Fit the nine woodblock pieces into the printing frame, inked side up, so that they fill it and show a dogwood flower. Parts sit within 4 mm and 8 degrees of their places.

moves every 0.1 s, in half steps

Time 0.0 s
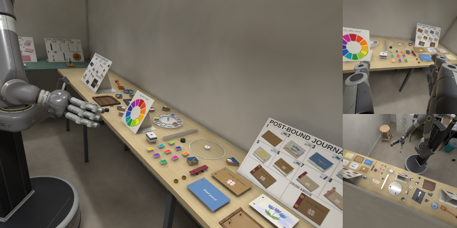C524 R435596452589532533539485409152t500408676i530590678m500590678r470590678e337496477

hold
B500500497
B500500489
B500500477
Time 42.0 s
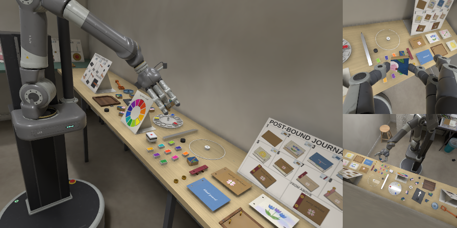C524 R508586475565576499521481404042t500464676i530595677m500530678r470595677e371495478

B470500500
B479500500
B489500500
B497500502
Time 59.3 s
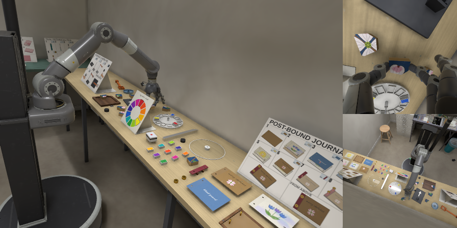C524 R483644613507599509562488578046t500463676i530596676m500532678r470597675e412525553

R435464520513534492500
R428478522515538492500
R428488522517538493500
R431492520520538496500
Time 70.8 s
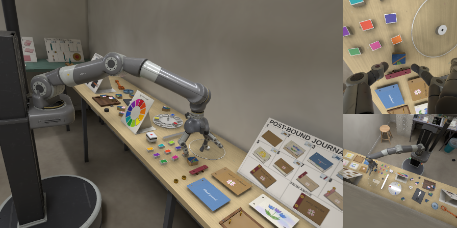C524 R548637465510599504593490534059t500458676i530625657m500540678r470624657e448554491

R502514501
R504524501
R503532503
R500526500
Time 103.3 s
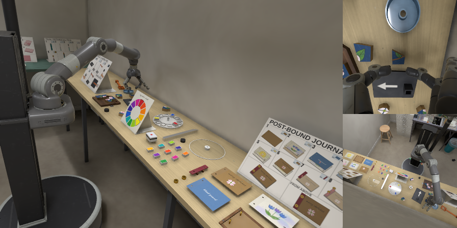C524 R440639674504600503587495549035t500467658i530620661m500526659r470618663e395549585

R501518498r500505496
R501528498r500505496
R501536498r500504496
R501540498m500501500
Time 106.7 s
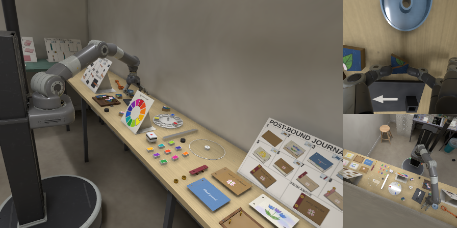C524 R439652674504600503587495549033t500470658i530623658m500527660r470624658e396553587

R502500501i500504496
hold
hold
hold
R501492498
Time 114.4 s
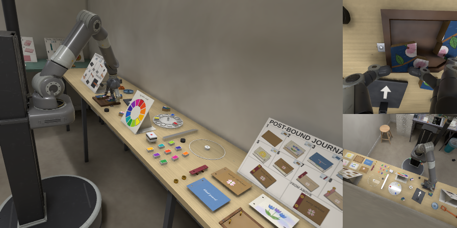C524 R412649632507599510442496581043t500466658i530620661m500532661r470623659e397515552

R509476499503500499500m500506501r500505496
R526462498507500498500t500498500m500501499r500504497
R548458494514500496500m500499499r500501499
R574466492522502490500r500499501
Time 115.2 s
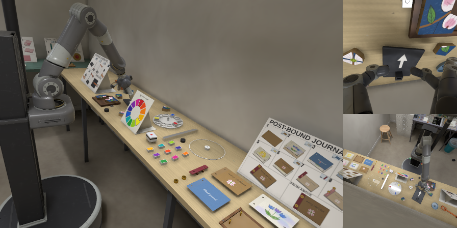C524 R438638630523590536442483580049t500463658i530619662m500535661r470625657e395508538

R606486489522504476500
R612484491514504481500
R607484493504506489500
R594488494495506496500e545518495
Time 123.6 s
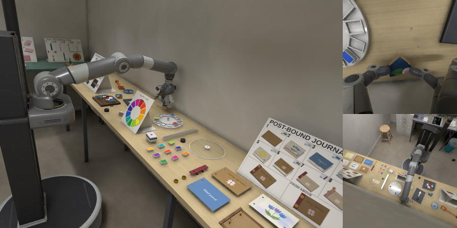C524 R510646625500600502451499587044t500465658i530626656m500533661r470621660e436564559

R467468506506524494500
R458474508509530492500
R453482510514534490500
R449488509519536487500
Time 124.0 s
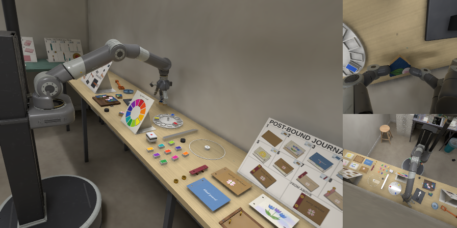C524 R503641627506600506468496595044t500465658i530626655m500533661r470621660e430545554

R446490504521538488500
R448492505522538490500
R450496507526538491500
R451496508527538494500
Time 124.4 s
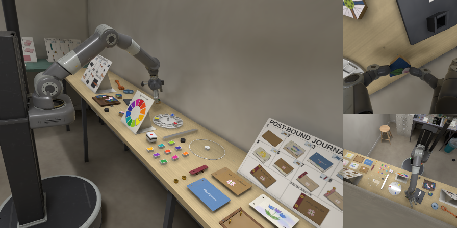C524 R491639629520596520500479598044t500465658i530626655m500533661r470621660e419528548

R454496507526538496500
R455496509526538498500
R453498509528538498500
R454498507529536501500
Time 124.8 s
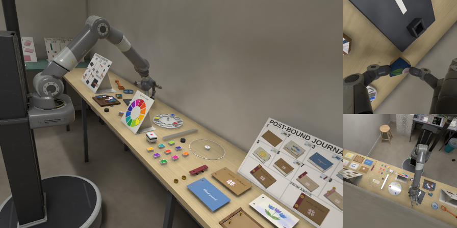C524 R481638631531590532527459587044t500465658i530626655m500533661r470621660e408519547

R456498505530536505500
R458498508529534507500
R457498510529534509500
R458498508530534511500
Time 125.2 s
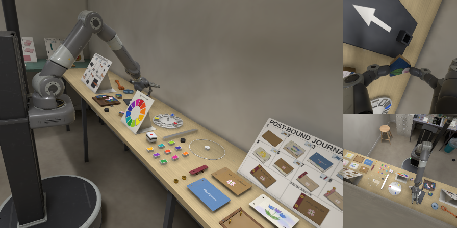C524 R472638633536583542547445569044t500465658i530626655m500533661r470621660e399514548

R458498508529534513500
R458498506527532515500
R458498508526532518500
R457498510527532521500
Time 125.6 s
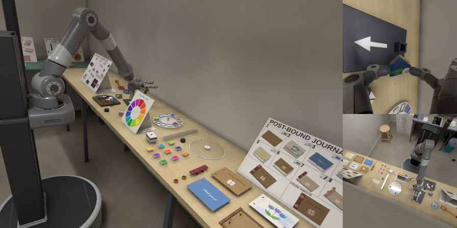C524 R462637635540577550571440537044t500465658i530626655m500533661r470621660e394511547

R457500510526532523500
R460498508524532524500
R460498508521530525500
R460498508519530527500
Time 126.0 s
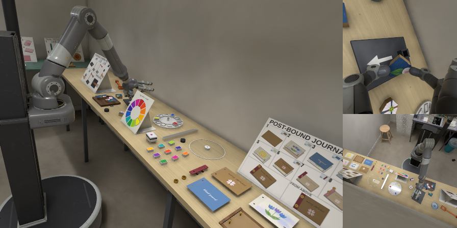C524 R454637637539574554585448510044t500465658i530626655m500533661r470621660e392510545

R460498508518530531500
R459496510516530530500
R462496509513532531500
R459498510511532533500
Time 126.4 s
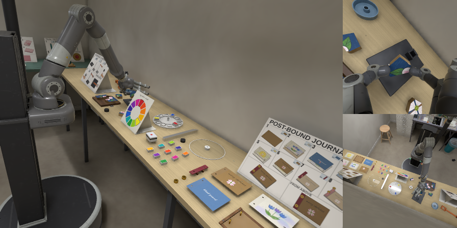C524 R445636639535576555593469482044t500465658i530626655m500533661r470621660e390508544

R459498510509532532500
R462496509505530531500
R464496510501528530500
R465496510500528527500e444500526
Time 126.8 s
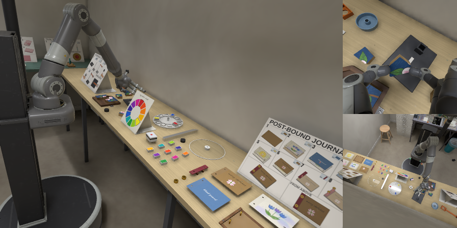C524 R435636641528581551590496456044t500465658i530626655m500533661r470621660e381507548

R465496510500530527500
R466498508497530529500
R464498510494532527500
R461498511492534527500
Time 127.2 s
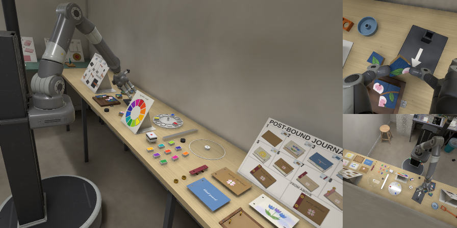C524 R427636643521587544575514436044t500465658i530626655m500533661r470621660e370508554

R456496514490536526500
R459498512487536527500
R459498512486536525500
R461500511485536522500
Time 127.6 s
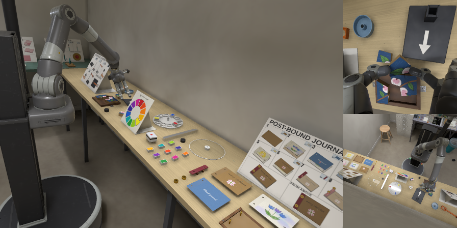C524 R418635645513594531551521416044t500465658i530626655m500533661r470621660e359512561

R456500514481536521500
R453500515480538519500
R452502514480538517500
R450504514479538514500
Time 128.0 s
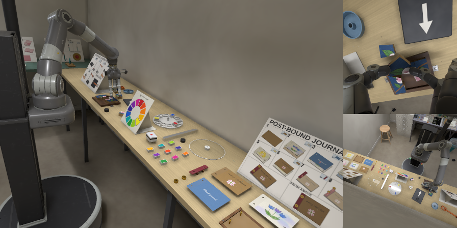C524 R407635648506599515521513403044t500465658i530626655m500533661r470621660e351519569

R452508514479538512500
R452514514481536509500
R459522510486530506500
R475528507491522503500
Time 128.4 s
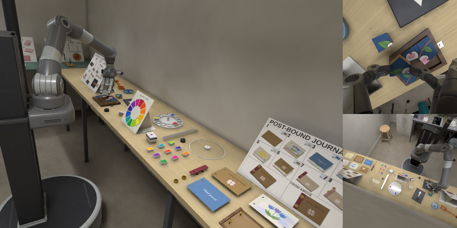C524 R397638650501600500493500400044t500465658i530626655m500533661r470621660e345527577

R488528505495514503500
R496524501
R500516500
R500506500
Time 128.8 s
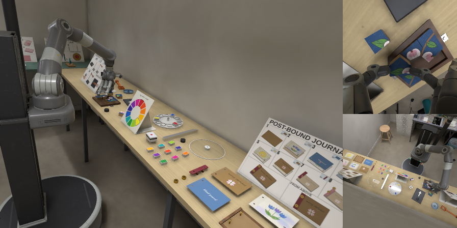C524 R395643651500600497487497401044t500465658i530626655m500533661r470621660e345531580

hold
hold
hold
R501500498
R499502497502500501500
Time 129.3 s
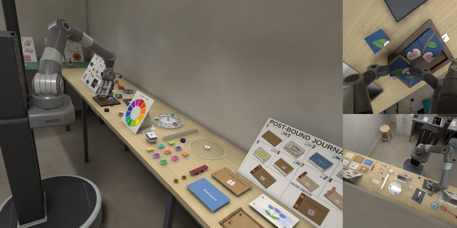C524 R395643651500600498487498401044t500465658i530626655m500533661r470621660e345531580

R498502499501500503500
R500502500
R503504499
R501508498
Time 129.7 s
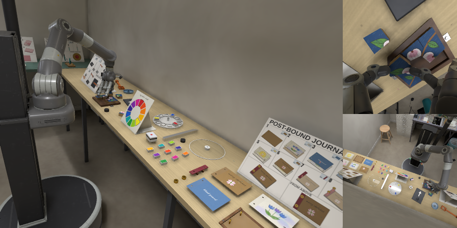C524 R395644651498600498487498401044t500465658i530626655m500533661r470621660e345531580

R500510500
R500510500
R499510497
R497510495
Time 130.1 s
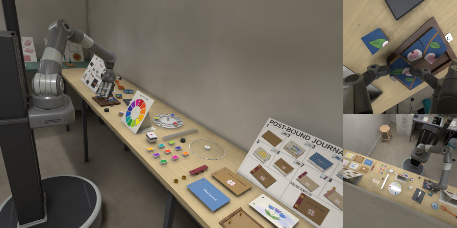C524 R395647651498600498487498401044t500465658i530626655m500533661r470621660e345532580

R498510493
R499510496
R499508497
R500510500
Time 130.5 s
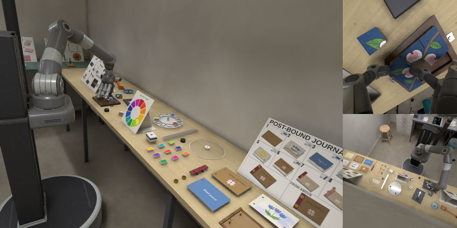C524 R395649650498600498487498401044t500465658i530626655m500533661r470621660e345532581

R499510502
R501508503
R501504503
R499502502
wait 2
Rt500506498m500490497r500502498
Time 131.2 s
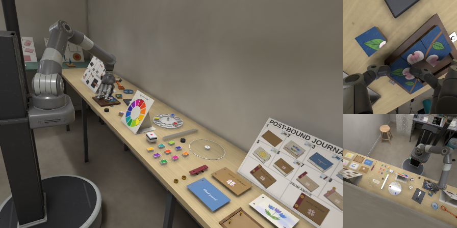C524 R395650650498600498487498401044t500465658i530626655m500533661r470621660e345533582

Rt500502499i500501500m500497499r500501499
Rt500499500m500501500r500499500
Rt500497500m500502501
Rt500496500i500500501m500504503r500501499
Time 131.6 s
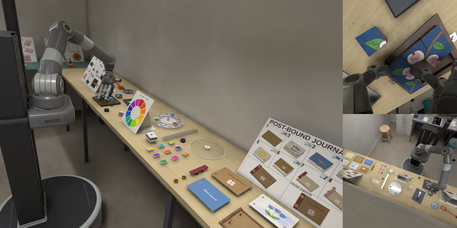C524 R395650650498600498487498401047t500464658i530626655m500534661r470617664e345534582

Rt500496501i500501500r500504497
Rm500503503
hold
hold
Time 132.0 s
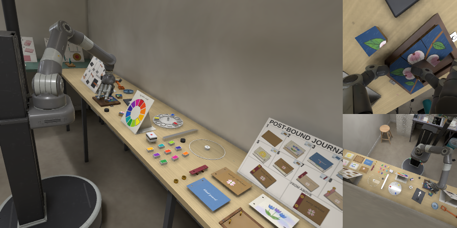C524 R394651650498600498487498401053t500461659i530627655m500538664r470621660e345534582

R500492500t500499501i500499501m500499498r500502498
R501484498t500500501m500498498r500502498
R503476499504492499500r500503497
R502474501507484498500t500501500i500499501
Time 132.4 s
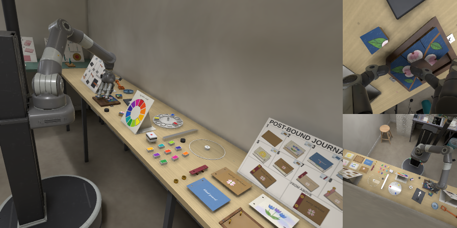C524 R395648650499600500489499401052t500461660i530626656m500536662r470623659e345531580

R504476501511474497500
R508480502516464495500r500501499
R511482504519460491500
R511484505520460489500
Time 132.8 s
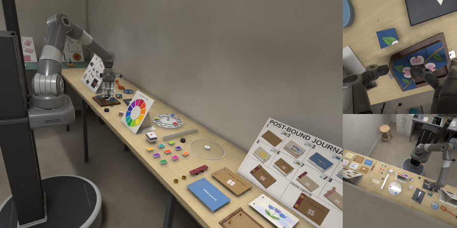C524 R397643651502599513519512403051t500462660i530625657m500536662r470624657e347524574

R511484505519460487500
R511486505517460484500
R513488506515458484500
R512488508513458485500
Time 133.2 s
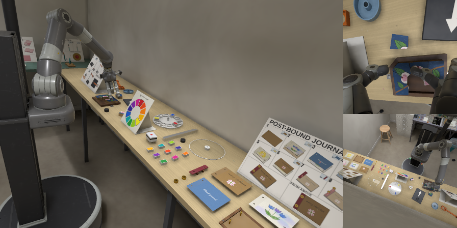C524 R399640653507596526550520416051t500462660i530625657m500536662r470624657e351517567

R512488508511458485500
R513490506508458481500
R512490508503458482500
R514490509501456484500
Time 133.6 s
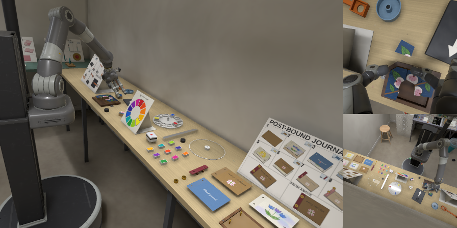C524 R402637655509594533577514438051t500462660i530625657m500536662r470624657e356514563

R514492509497456484500
R514490509495458484500
R513490512492458485500
R515492511487456488500
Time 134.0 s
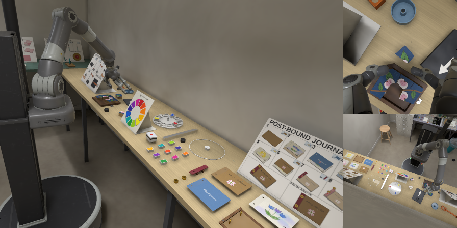C524 R405635658510594532594502467051t500462660i530625657m500536662r470624657e360514563

R515492511485456489500
R515494511481458492500
R517494512481460494500
R517494514480458496500
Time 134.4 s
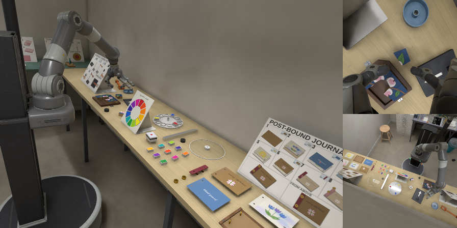C524 R409634660507598521600493500051t500462660i530625657m500536662r470624657e365517567

R517496514478458497500
R517498514477460499500
R519504514479462500500
R517508514482464503500
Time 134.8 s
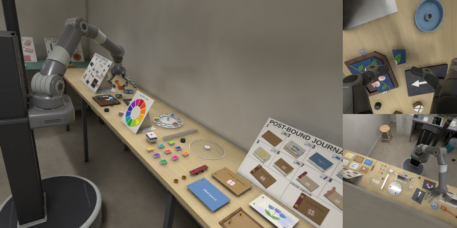C524 R412634663503600506595495531051t500462660i530625657m500536662r470624657e371525575

R512512510487470502500
R506514506491476501500
R501514503496486501500
R500516500
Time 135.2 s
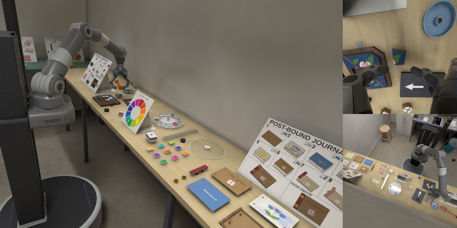C524 R414637664501600501589498546051t500462660i530625657m500536662r470624657e375531579

R500510500
R500504500
hold
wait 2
R499508497t500501500m500498500
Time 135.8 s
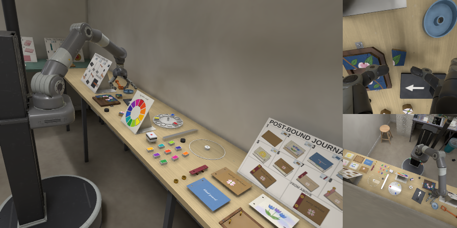C524 R414638664501600501589498545051t500462660i530625657m500536662r470624657e375531580

R501516498t500505499i500497503m500492498r500497503
R500526500t500501500i500499500m500498500r500501500
R500534500t500505498i500497502m500492497r500496503
R500538500t500501498i500501499m500500499r500501499
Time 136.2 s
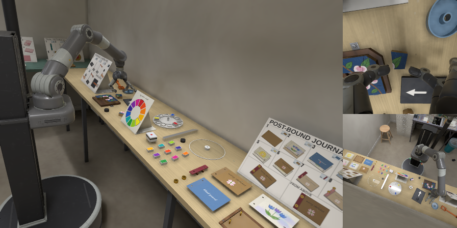C524 R413645663501600501589498545042t500465659i530622659m500530661r470621660e375533581

R500536500t500502498r500502498
R500530500r500503497
R500524500r500505496
R500516500r500504496
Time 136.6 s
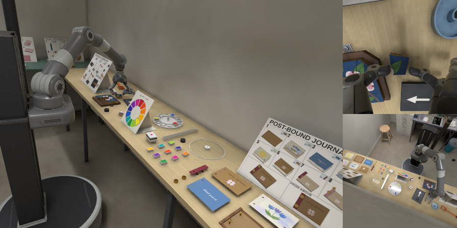C524 R414651664501600501589498545042t500466657i530625657m500531660r470621660e376536583

R500510500
hold
Rr500504496
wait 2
Rt500509501m500491500r500503497
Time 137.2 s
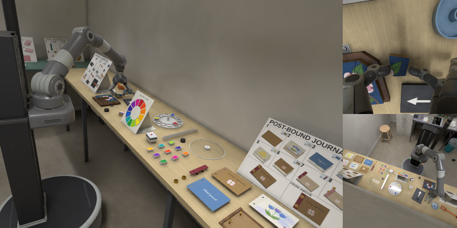C524 R414652664501600501589498545042t500466657i530625657m500531660r470622660e376537584

Rt500513501m500488500
Rt500512500m500488499
Rt500501498m500496498
Rt500504495i500495504m500488493r500501499
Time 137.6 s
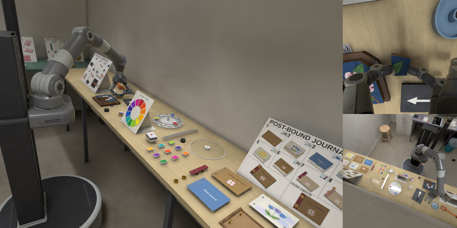C524 R413652664502600501589498545034t500470660i530624657m500528662r470621660e376536584

Rt500508494i500493506m500482490r500497503
Rt500510494i500493506m500481490r500493505
Rt500512494i500492506m500481491r500492506
Ri500492506r500492506
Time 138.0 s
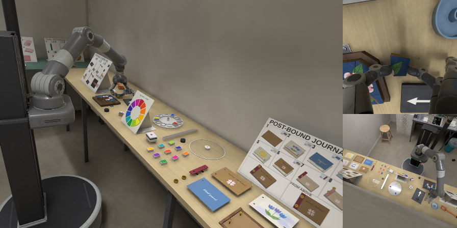C524 R414652664501600501589498545035t500469658i530616664m500527661r470613666e376537584

Ri500492506r500492505
Ri500492505r500493505
Ri500492505r500496502
Ri500492505r500496502
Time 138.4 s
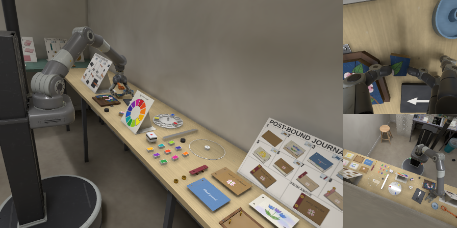C524 R414652664501600501589498545035t500469658i530606671m500527661r470606671e376537584

Ri500492505r500499501
Rr500496502
R500496500
R500488500i500499500r500502499
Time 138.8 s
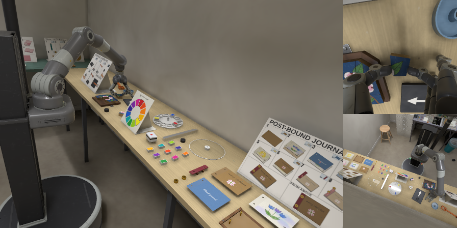C524 R414652664501600501589498545035t500469659i530599675m500527661r470598676e376537584

R500476500
R501466498500504500500
R497462495503514499500i500498501
R495462490509528499500
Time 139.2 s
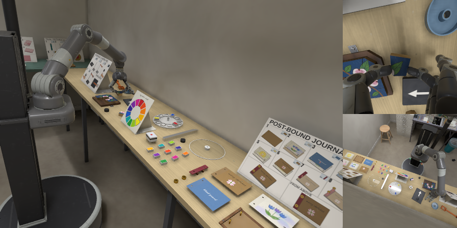C524 R413645663502600503592497538035t500469659i530599675m500527661r470606672e375533581

R491468481513538500500
R489476474515542498500
R488486471517542499500
R486490471518542502500
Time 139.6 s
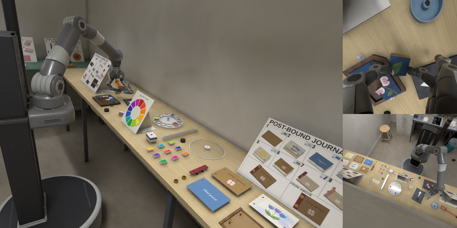C524 R411640659505599512599494511035t500469659i530597676m500527661r470606672e369523573

R488492471518542503500
R487492473518542503500
R487494473515544505500
R487496473515544507500
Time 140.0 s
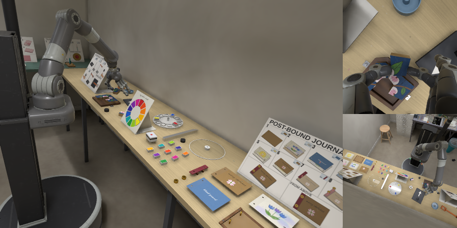C524 R408639652508597524596499473035t500469659i530597676m500527661r470606671e364516565

R489496476515542507500
R489496474514542509500
R487496475513544510500
R489496476511544512500
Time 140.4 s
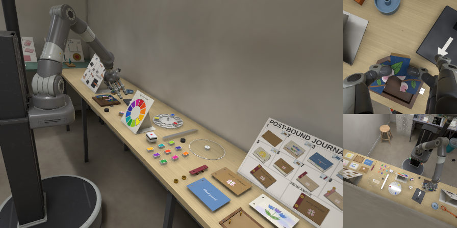C524 R406638647510595531584508446035t500469659i530597676m500527661r470606671e360511559

R489496476508542513500
R489496476506542514500
R488494477503544516500
R488496477501544517500
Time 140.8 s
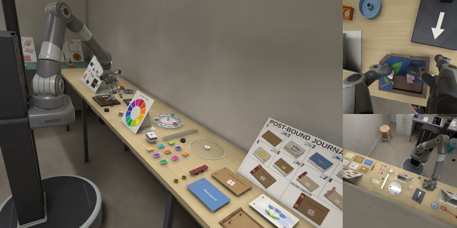C524 R403637642510594532556521420035t500469659i530597676m500527661r470606671e356509555

R490496478499544516500
R490496478497542516500
R488496477495542515500
R490498478493544515500
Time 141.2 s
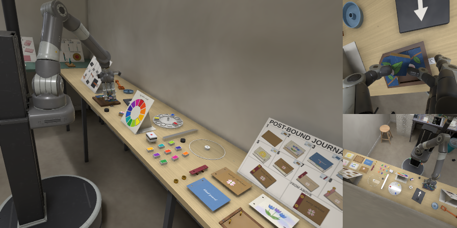C524 R401636637509596527524524406035t500469659i530597676m500527661r470606671e352508554

R490498478491544514500
R490496478490542513500
R490496478490542513500
R490498478490544513500
